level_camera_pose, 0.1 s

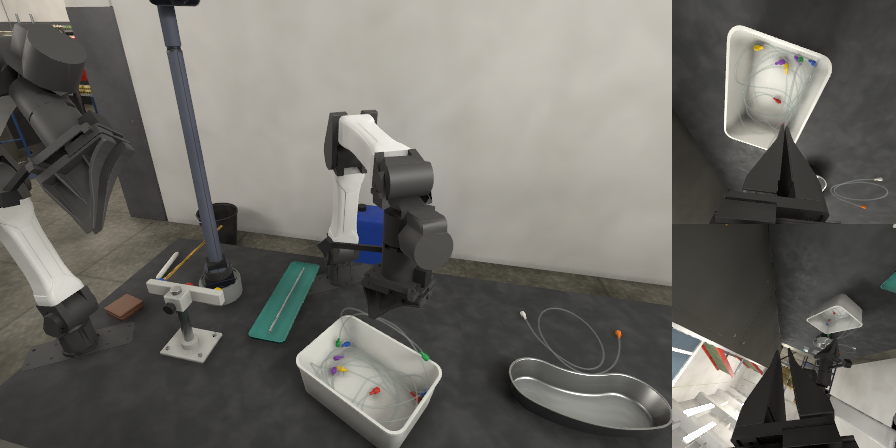R -317 226 407, 61 65 -45, 6 53 85, 11. L 64 441 477, 0 99 -15, 56 13 82, 1. Camera 602, 0 49 87, 100 0 0
R421557352561565455506553585011 L516610369500599485556513582001

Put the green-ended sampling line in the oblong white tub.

L511616368498600491548509587000
